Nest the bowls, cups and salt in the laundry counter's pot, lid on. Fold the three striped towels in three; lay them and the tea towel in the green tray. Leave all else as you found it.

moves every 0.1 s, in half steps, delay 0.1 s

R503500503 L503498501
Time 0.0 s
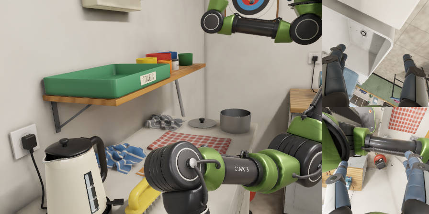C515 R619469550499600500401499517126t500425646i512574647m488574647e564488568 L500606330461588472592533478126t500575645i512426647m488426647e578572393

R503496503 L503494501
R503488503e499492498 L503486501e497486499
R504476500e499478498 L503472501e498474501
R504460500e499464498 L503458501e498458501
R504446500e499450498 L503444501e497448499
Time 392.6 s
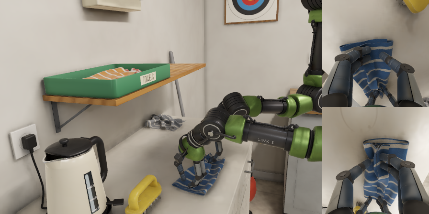C515 R540615483486599506591516462018t500482645i512517647m488518647e647565499 L519615446489599510427485567018t500517645i512482646m488483647e616563391

R492498503502500506500t500521490i500484494m500484494 L491498502504500505500t500498499i500501500m500501499
R494498505t500511495i500490497m500490497 L491498502504500505500t500493498i500505499m500505499
R495498504501500504500t500503500i500496500m500497500 L491498502t500504502i500500501m500498501
R495500504t500500501i500499501m500499501 L491498502502500503500i500500501
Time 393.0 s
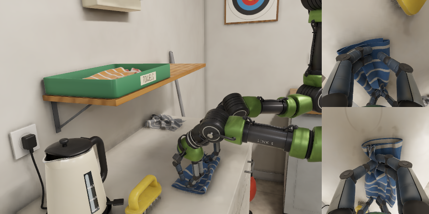C515 R538614484483598507591519462000t500495640i512509643m488509643e647565499 L517615447487598512428482567010t500513644i512485646m488486646e616563391

R495500504t500499502i500500501m500501501
R497500502501500502500t500498502i500501501m500501501 L496500501501500502500
R497500502t500498502m500502501 L497500500501500502500t500501500
R501500502501500502500t500498502i500501501
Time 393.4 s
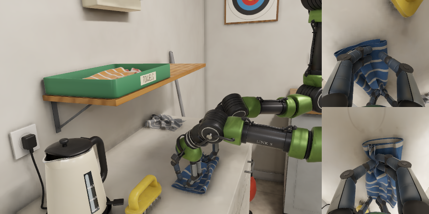C515 R537615485482598507591520462000t500493643i512510645m488510645e646565499 L516615447486598513428481567014t500516646i512485647m488485646e615563392

R503498500t500498501 L502496496501500502500
R507494499m500501501 L505492496
R509490498 L506490495500500500500
R510490497498500497500t500499501 L508490494498500497500
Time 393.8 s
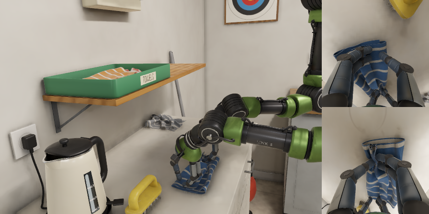C515 R537614485481598508590520463003t500491644i512511646m488511646e646565499 L516615447485598514428480567015t500517646i512485647m488485646e616563392

R508488497498500494500i500501500 L506490495495500494500
R506490498497500492500 L506490495494500492500
R504492499497500492500 L503492498494500492500
R506496498495500491500 L503496498494500492500
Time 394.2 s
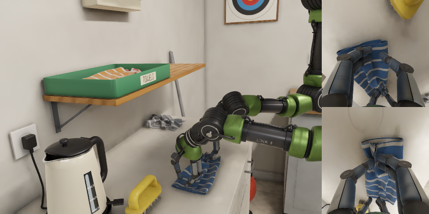C515 R538613484483598507591518462005t500490645i512511646m488512646e646565499 L516613446487598512428483567015t500517646i512485647m488485646e615563392

R506498498497500490500t500494500i500504500m500504500 L503498498494500492500
R506498498497500490500 L505498496492500493500
R504498499497500490500 L505498496492500493500
R504498499495500491500 L505498496495500494500
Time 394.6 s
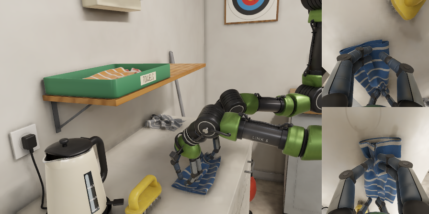C515 R539613484489599505592512462012t500485645i512514646m488515646e644565498 L517613445492599508427489568015t500517646i512485647m488485646e613564393

R506500501495500491500t500499500 L505500496495500494500
R507500499497500492500 L505500496494500492500
R504500499497500492500 L503498498492500493500
R502498499497500492500 L500498500492500493500
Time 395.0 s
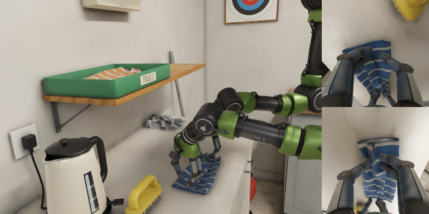C515 R539613484493600503592507462015t500484645i512515646m488516646e643565498 L517613445495600505427493568015t500517646i512485647m488485646e611564394

R498498501497500490500 L498498501494500492500
R497498502497500490500 L497498502495500494500
L500498503496500495500
L501498502
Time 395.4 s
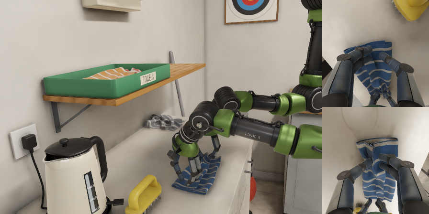C515 R539613484498600501592502462015t500484645i512515646m488516646e641565497 L517613445499600501427498568015t500517646i512485647m488485646e608564395

hold
hold
hold
hold
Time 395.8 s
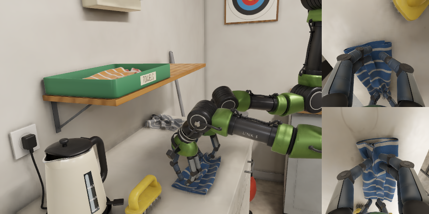C515 R539613484500600500592500462015t500484645i512515646m488516646e640565497 L517613445500600500427500568015t500517646i512485647m488485646e608564395

R502502499
R502506499
R503510500
R503514500499500498500
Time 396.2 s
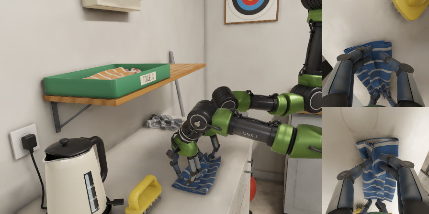C515 R539613484500600500592500462015t500484645i512515646m488516646e640565497 L517613445500600500427500568015t500517646i512485647m488485646e608564395

R501516502
R501518502
R501518502499500498500t500498501
R501514502
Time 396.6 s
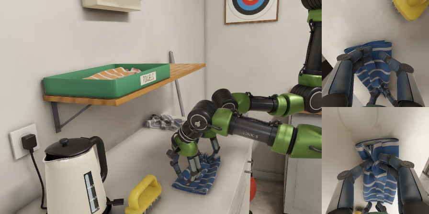C515 R539615484500600500592500462013t500485645i512515646m488516646e639565497 L517613445500600500427500568015t500517646i512485647m488485646e608564395

Rt500497501
R503508500
Rt500495502
Ri500500501m500499500
Rt500494503
hold
Rt500492503i500501501m500500501
Rt500482502i500511500m500510500
Rt500471501i500522500m500520500
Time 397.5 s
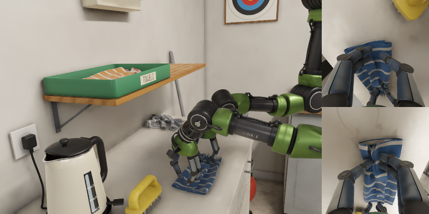C515 R539616484500600500592500462013t500486645i512515647m488516647e639565497 L517613445500600500427500568015t500517646i512485647m488485646e608564395

Rt500459499i500533498m500531499
Rt500461497i500531497m500524499
Rt500469496i500517498m500513499
Ri500501500m500501500
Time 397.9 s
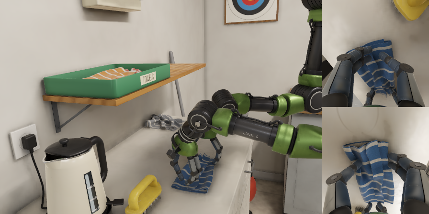C515 R539616484500600500592500462079t500448644i512547646m488543646e639565497 L517613445500600500427500568015t500517646i512485647m488485646e608564395

Rt500494499i500493502
Rt500502501
R503500500500500500500t500507502i500495501m500498500
Rt500511502
